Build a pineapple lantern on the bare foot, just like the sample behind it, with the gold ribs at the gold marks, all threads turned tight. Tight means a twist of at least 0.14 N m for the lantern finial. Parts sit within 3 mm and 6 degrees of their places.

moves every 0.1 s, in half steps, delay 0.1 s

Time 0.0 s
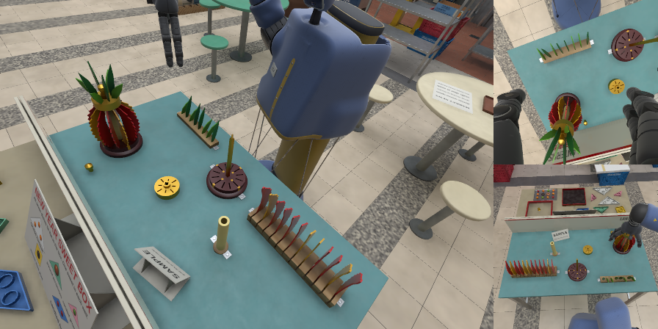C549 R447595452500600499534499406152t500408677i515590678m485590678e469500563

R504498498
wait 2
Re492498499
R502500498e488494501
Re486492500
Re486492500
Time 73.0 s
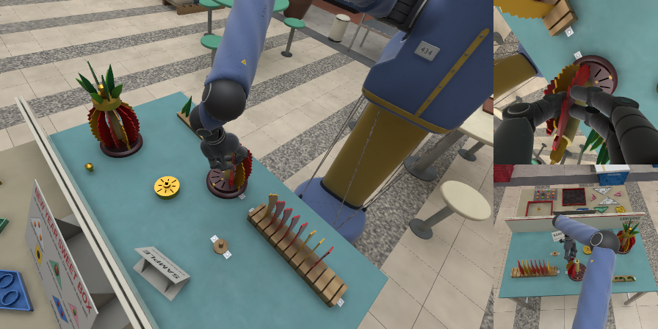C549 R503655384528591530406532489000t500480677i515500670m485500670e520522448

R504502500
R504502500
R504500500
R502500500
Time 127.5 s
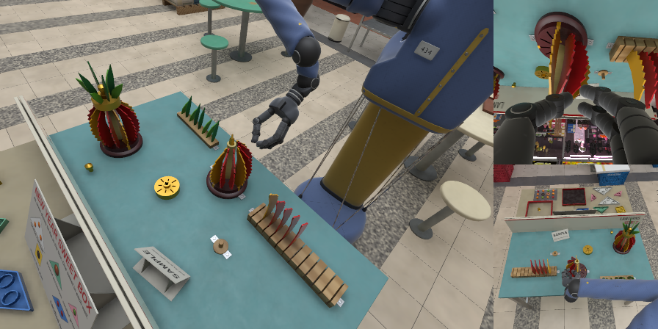C549 R529646403445566450567500426008t500484677i515515677m485514678e506542520

R525496453515508496500e499452345
R527496453515508496500e508454358
R532496447515508496500e516456361
R537494438517508494500e524460360
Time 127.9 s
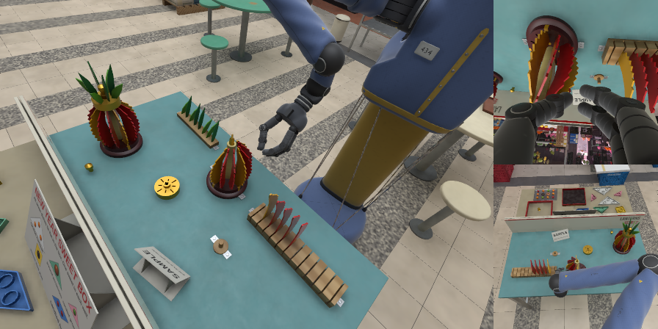C549 R534646393445573458564504423008t500484677i515515677m485514678e507532489

R542496430519508494500e527468366
R547496419521508492500e537470363
R552496411523508491500e545476366
R557494406523508491500e548486373
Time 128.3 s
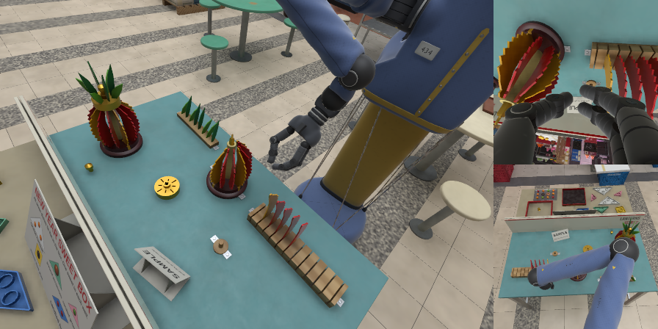C549 R542646379448580470561510421008t500484677i515515677m485514678e512526466

R557494406523508491500e552492381
R554496409521506490500e557490390
R552496411521506490500e569470391
R552494411521506490500e574470394
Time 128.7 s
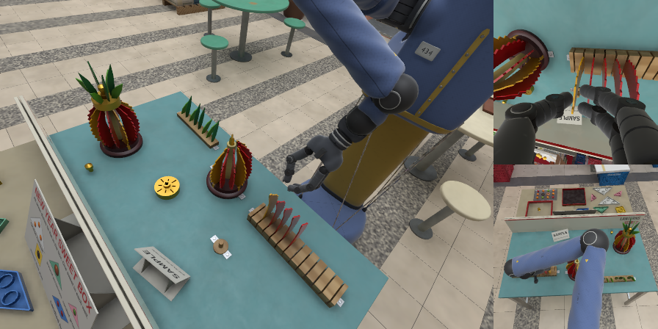C549 R553646359453587487558519421008t500484677i515515677m485514678e524522439

R555496407523504491500e574492398
R554502409523504491500e586492395
R548506413521504492500e589490401
R533520435515502496500e575492424
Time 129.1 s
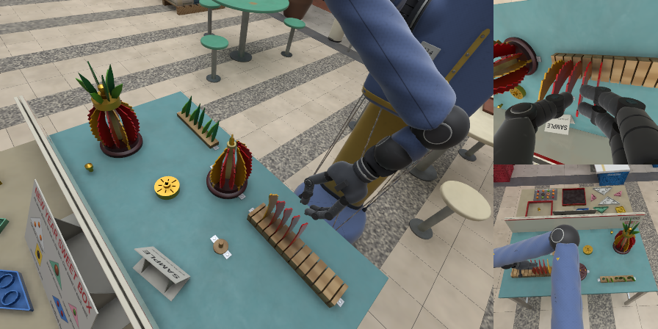C549 R565647338459591505556530423008t500484677i515515677m485514678e547516410

R514540465506500497500e556490450
R501534488e533490474
R500512500
hold
